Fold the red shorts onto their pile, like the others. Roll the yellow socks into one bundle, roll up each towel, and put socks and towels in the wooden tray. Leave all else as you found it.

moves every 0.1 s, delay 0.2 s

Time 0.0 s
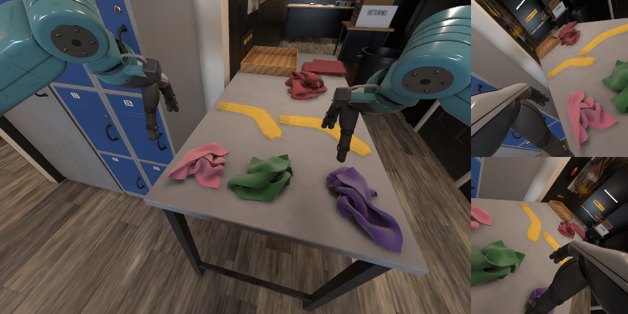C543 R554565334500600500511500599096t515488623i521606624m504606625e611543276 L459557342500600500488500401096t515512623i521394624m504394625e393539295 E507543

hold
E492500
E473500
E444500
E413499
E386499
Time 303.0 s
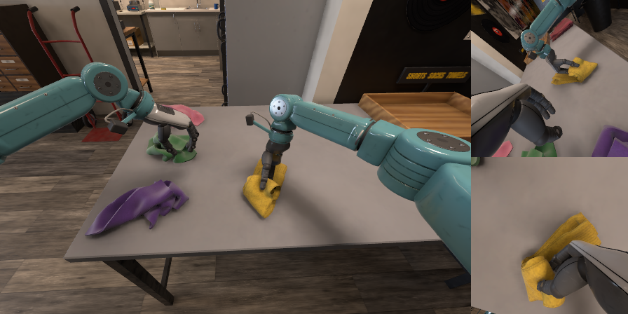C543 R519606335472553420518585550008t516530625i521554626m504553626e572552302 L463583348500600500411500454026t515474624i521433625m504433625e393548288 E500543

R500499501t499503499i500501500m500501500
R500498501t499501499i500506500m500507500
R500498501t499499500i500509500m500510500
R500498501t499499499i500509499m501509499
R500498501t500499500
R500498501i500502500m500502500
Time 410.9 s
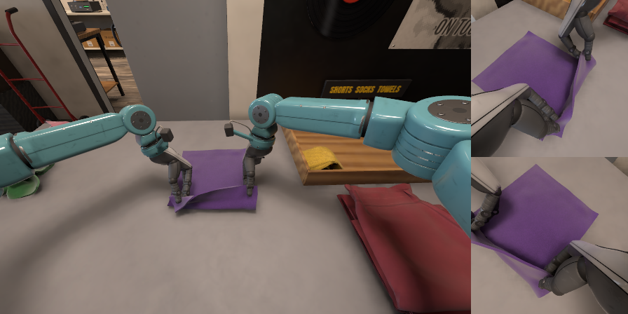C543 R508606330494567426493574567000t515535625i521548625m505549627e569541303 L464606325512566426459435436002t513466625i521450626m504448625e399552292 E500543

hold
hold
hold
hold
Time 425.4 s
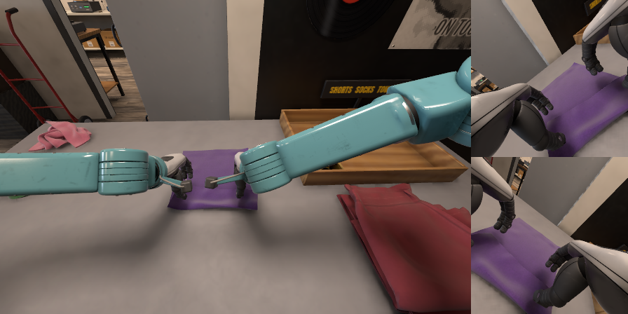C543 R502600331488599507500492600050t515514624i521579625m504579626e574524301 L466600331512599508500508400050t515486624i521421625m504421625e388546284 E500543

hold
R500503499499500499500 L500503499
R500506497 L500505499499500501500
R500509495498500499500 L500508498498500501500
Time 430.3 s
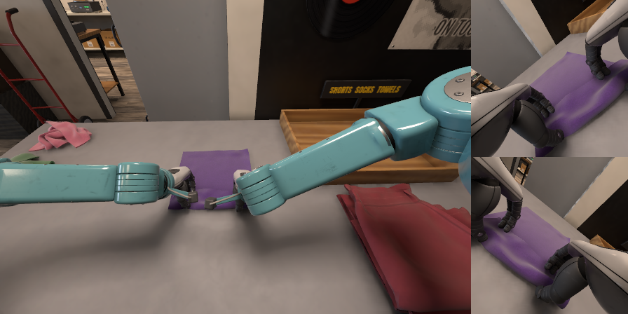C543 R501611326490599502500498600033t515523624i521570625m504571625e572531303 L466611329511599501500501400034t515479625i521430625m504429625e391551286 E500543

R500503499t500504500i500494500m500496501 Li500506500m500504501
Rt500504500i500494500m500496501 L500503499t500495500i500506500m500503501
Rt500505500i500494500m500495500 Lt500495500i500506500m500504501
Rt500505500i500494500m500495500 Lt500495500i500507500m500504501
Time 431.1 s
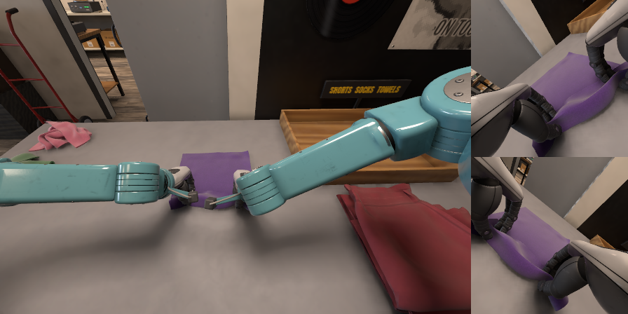C543 R501611326490599502500498600013t516532625i521559626m504560625e572531303 L466611329511599501500501400015t515470625i521442626m504439625e391551286 E500543

Rt499507499i500491498m500495500 Lt500497499i500503498m500505500
Rt500503499i500496499m500495500 Lm500505500
Rm500494500 Lt500493498i499506498m500501499
R500503499t500514496i499490496m500497498 L500503499t502480494i498514496m500504498
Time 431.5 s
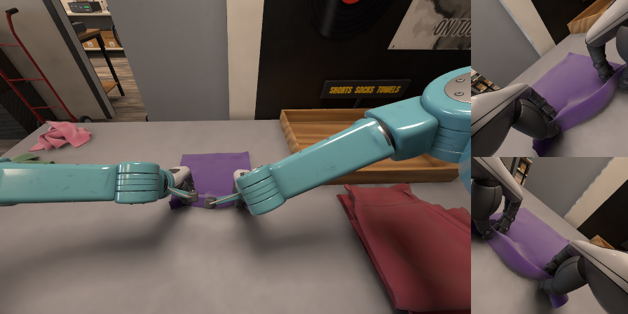C543 R501611326490599502500498600008t516532626i522554627m504556626e572531303 L466611329511599501500501400010t515469625i522445627m504444625e391551286 E500543

Rt502527491i498482493m500494496 Lt503469488i498521491m500507495
R500503499499500500500t503537484i497475488m500491494 Lt505464484i497525488m500510495
Rt503536483
Rt503536483
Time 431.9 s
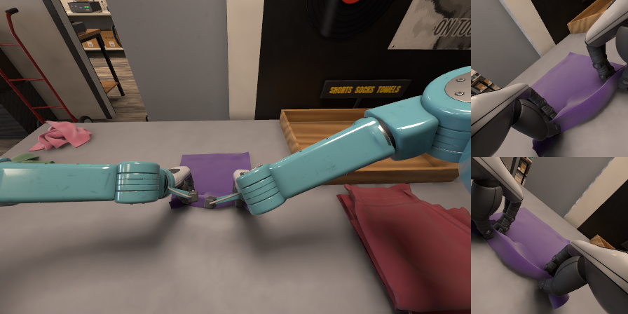C543 R501611326490599501500499600005t516533625i523553626m504554625e572531303 L466611329511599501500501400006t514467625i520447626m504445624e391551286 E500543

L499503500
Ri497476488 Lm501509496
Rt504536483
Ri497475488m501490495
hold
R501500499499500500500 L500501498499500501500t505465484
R502497497497500500500 L499497496498500501500
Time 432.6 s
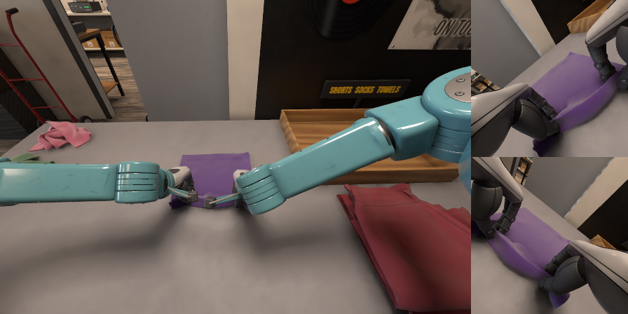C543 R501611326489599501500499600004t516534625i521552626m503554625e572531303 L466611329511599501500501400004t515466625i522448626m504447624e391551286 E500543

R502493494495500500500t504537483 L499493493496500500500
R501489492494500500500 L499489491494500500500
R501489491492500500500 L500488489492500501500
R502491490490500500500 L500490488490500501500
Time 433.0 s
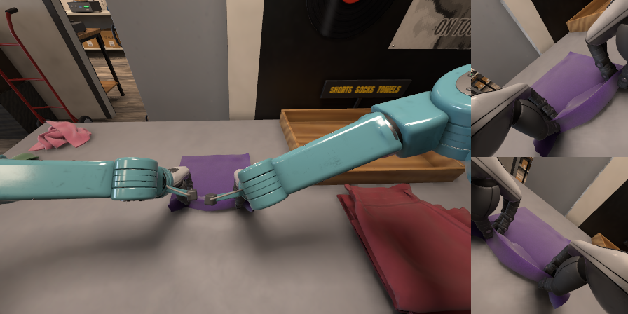C543 R501609324489599496500504600004t516534625i521551626m503554625e573529302 L466609327511599496500496400003t515466625i522448626m504446624e390549286 E500543

R502493490489500500500m502490495 L500492488489500500500
R501494490489500500500 L499494488488500500500
R501495490489500499500 L499496488489500500500i497523489
R501497490489500499500 L499497488489500500500m501509496
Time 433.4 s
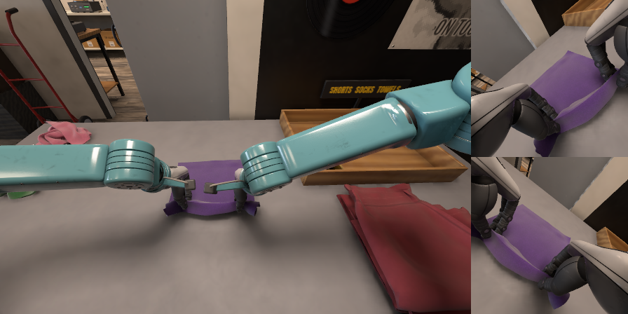C543 R502605319489598482500519598004t516534625i521551626m504553625e575526301 L466605321510598482500482402003t514466625i522449626m504447624e390546286 E500543

R501498490489500500500e502498499 L499498489488500500500
R502499491489500500500m500490495 L499498489488500500500t505464484i497523489
R502500493490500499500 L500499491491500500500m500509496
R501500495493500499500 L499500494493500500500i497523488
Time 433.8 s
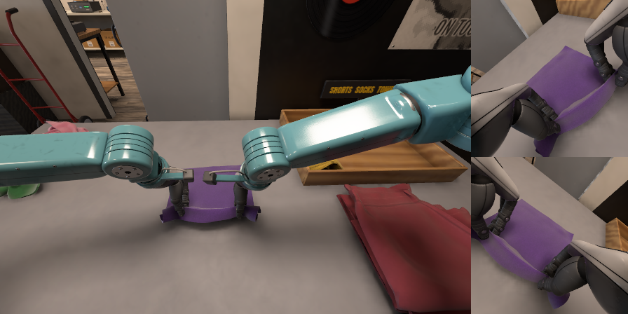C543 R502603314489593464500536593004t516533626i521550626m504553624e577526300 L466604314510593464500464407003t514467625i521450626m505448624e391544287 E500543

R500500497496500500500 L499501496t505462483m499509496
L499501498498500501500
R501501500 Li496523488
hold
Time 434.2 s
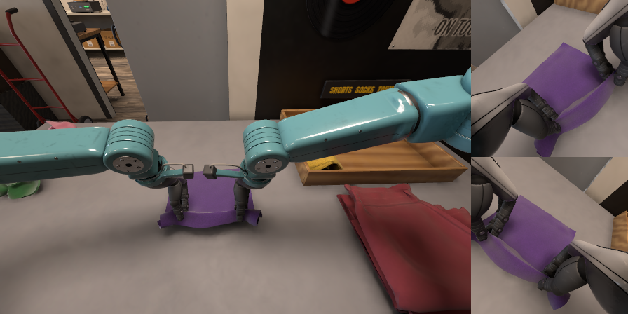C543 R502603312489590458500542591004t515533626i521550626m503553624e577526301 L466603312510590458501458409003t514467625i522450626m503448624e391544287 E500543

L499500501
R502495502 L500494503e501494501
R503487505501500499500 L501486505501500500500e501490501
R504477508503500499500 L503477507503500500500e502487502
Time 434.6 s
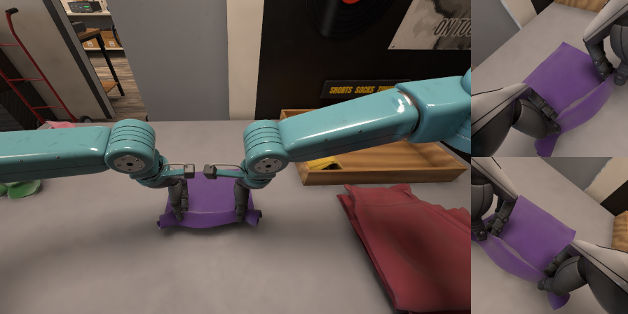C543 R502603312489590458500543591004t515533626i521550626m503553624e577526301 L466603312510590458501457410003t514467625i522450626m503449624e392544287 E500543

R505469511505500500500 L504469509505500500500e503484502
R506464511505500500500 L506464509506500500500
R505463509506500500500 L506463508506500500500
R505464508506500500500 L506463507506501500500
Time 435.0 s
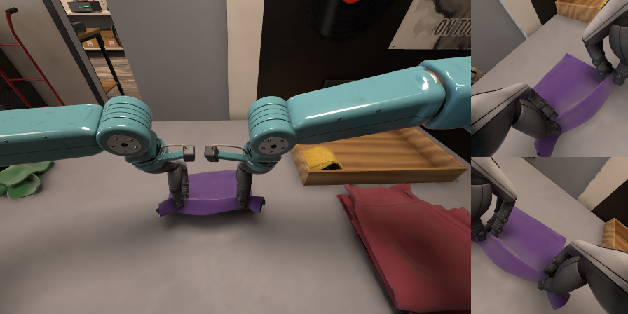C543 R504592316489592462500538593004t515533626i521550626m503553624e579521299 L468592316510592463501462407003t514467625i522450626m503449624e393539288 E500543

R505464508507500500500e506478489 L506463507507501500500
R507463507508500499500 L506463506508500500500
R507462505509500499500 L506463505509500500500e505479499
R506463504509500500500 L507463505509500500500e506479499
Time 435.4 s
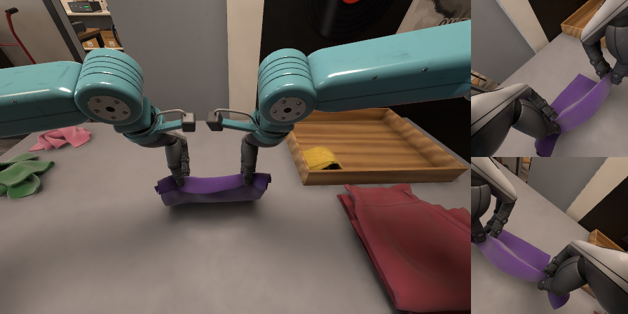C543 R506574320489596474500527596004t515533626i521550626m503553625e583510293 L471574319510596474500473404003t514467625i522450626m503448624e395529289 E500543

R507464504510500500500 L507464504510500500500e507480499
R506470503509500500500 L506470503509500500500
R505477501507500500500 L504477502507500500500m502510495
R503487500504500500500 L502487501504500500500
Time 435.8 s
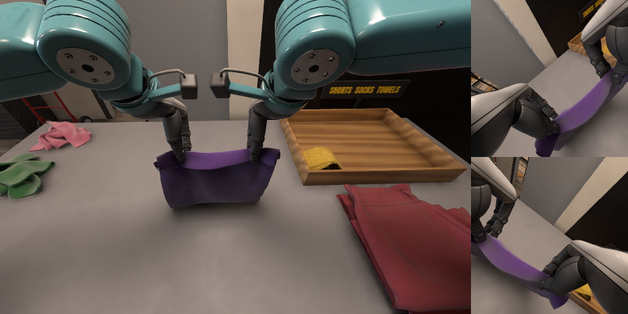C543 R509559322489599487500513599004t516533625i521551626m503553625e586503288 L474559322510599487500487401003t514466625i522449626m503448625e398521288 E500543

hold
Ri497476488 L500500500
hold
hold
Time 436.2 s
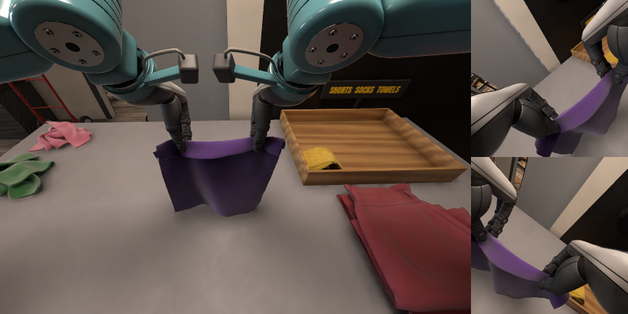C543 R510556322489599491500509600004t516534625i521551626m503553625e587502287 L474556322510599491501491400003t514466625i522449626m504448625e398520288 E500543

hold
hold
hold
hold
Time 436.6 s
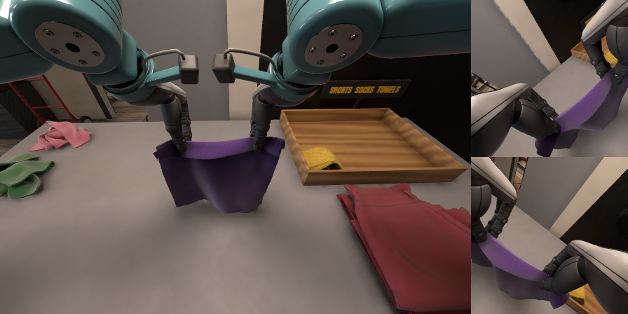C543 R510556322489599491500509600004t516534625i521551626m503553625e587502287 L474556322510599491500491400003t514466625i522449626m504448625e398520288 E500543

hold
hold
hold
hold
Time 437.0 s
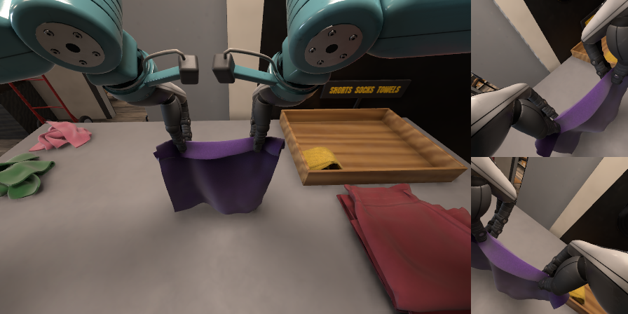C543 R510556322489599491500509600004t516534625i521551626m503553625e587502287 L474556322510599491500491400003t514466625i522449626m504448625e398520288 E500543

hold
hold
hold
hold
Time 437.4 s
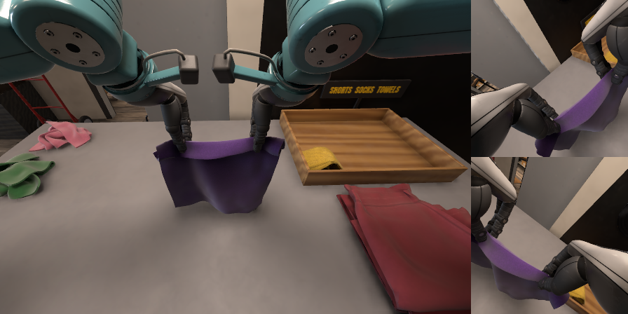C543 R510556322489599491500509600004t516534625i521551626m503553625e587502287 L474556322510599491500491400003t514466625i522449626m504448625e398520288 E500543

hold
R500504505502500500500 L500504504502500500500
R500508510505500500500 L500508510505500500500
R500513515507500500500 L500513515507500500500
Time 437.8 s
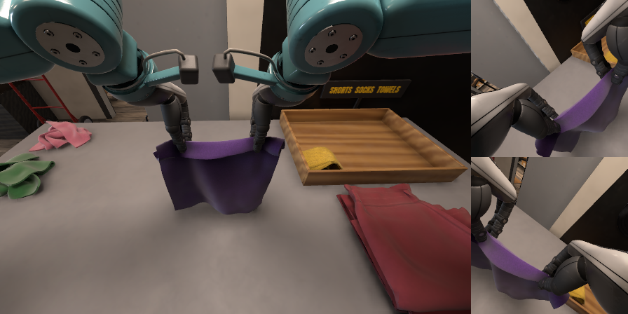C543 R510557323489599492500508600004t516534625i521551626m503553625e587502287 L474557323510599492501492400003t514466625i522449626m504448625e398520288 E500543

R500517518509500500500 L500517518509500500500
R500520519510500500500 L499520519510500500500
R500521519511500500500 L499520519511500500500
R500520518512500500500 L500520518511500500500
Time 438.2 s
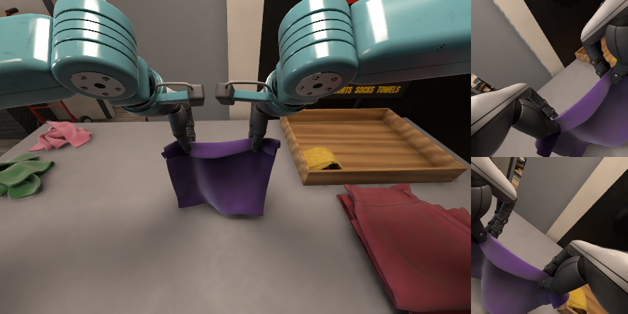C543 R510564331489599504500496600004t516534625i521551626m503554625e586506289 L474564331510599504501504400003t515466625i522449626m504447625e398525289 E500543

R501521517512500500500 L500521517511500500500
R501522517511500500500e495512508 L500522517512500499500e497513501
R500523517511500500500 L499523517512500499500e498514501
R500523516512500500500 L499523516512500500500
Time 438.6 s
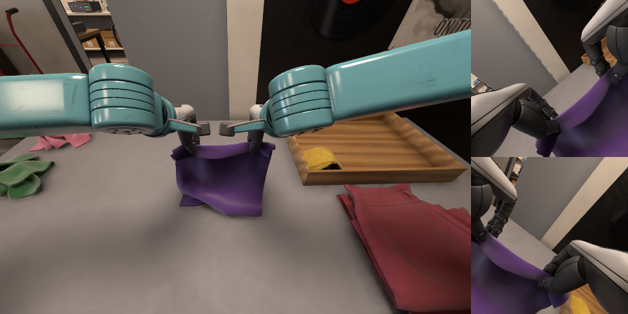C543 R510573339489597521500479598003t516535625i521552626m503554626e585511293 L474573339510597521501521402003t515465625i522449626m504447626e397531290 E500543

R500523516512500500500 L500523516512500500500
R501523516511500500500 L500523517511500500500
R500522517510500500500 L500522518511500500500
R500522518510500500500e492519508 L500521518510500500500
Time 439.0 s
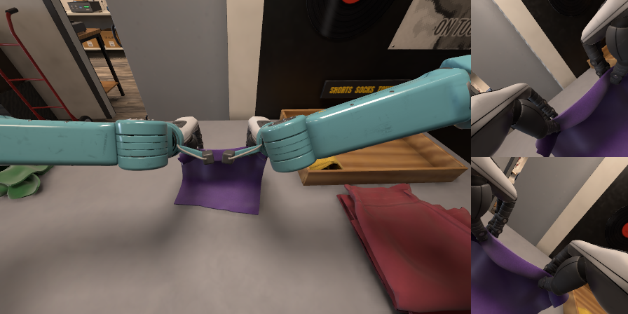C543 R510582347489592536500463593003t516535625i522552626m503554626e582519297 L474582347510593536500537407002t515465625i522448626m504447626e398539292 E500543

R501522519509500500500 L500521518509500500500
R500521519508500500500 L499521519508500500500
R500521519508500500500 L499522519508500500500
R500522517509500500500 L499522518509500500500e507518502
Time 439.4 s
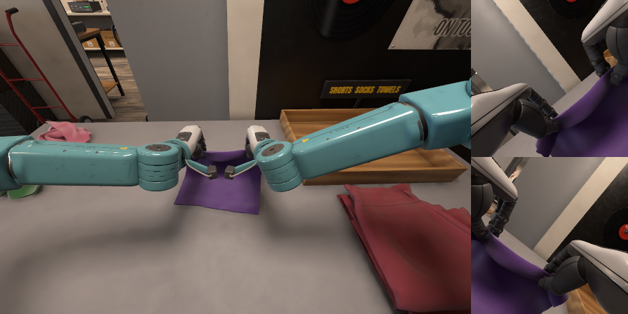C543 R510592356489587548500452587003t516536625i522553626m503555626e579528300 L474592355510587548500548413002t515465625i522448626m504446626e400547293 E500543

R501524515511500500500 L500524515511500500500e508519502
R501526511512500500500 L500525511512500500500
R500525506512500500500e495537501 L499525506512500499500
R500520499509500500500 L499520499509500500500
